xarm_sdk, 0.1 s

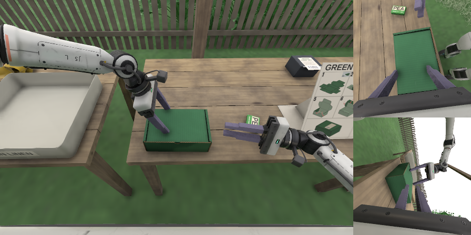R 436 -179 911, 25 96 -9, 32 1 95, 22. L 497 41 895, 3 -38 -93, -100 1 -4, 100. Base. Head 0 53. Camera 143 0 1362, 61 0 -79, 0 -100 0
right.set_servo_cartesian([436.0, -178.6, 910.9, 95.7, -18.0, 163.7])
right.set_gripper_position(149)
left.set_servo_cartesian([497.5, 41.3, 894.8, -177.8, -22.2, -91.4])
left.set_gripper_position(661)
base.move(0.0, 0.0, 0.0)
head.move(0.0, 52.6)

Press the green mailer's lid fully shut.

right.set_servo_cartesian([436.6, -178.6, 910.4, 95.7, -18.1, 163.7])
left.set_servo_cartesian([495.9, 41.6, 915.6, -179.0, -21.9, -91.1])
left.set_gripper_position(664)
base.move(0.1, 0.0, 0.0)
head.move(-0.2, 52.6)
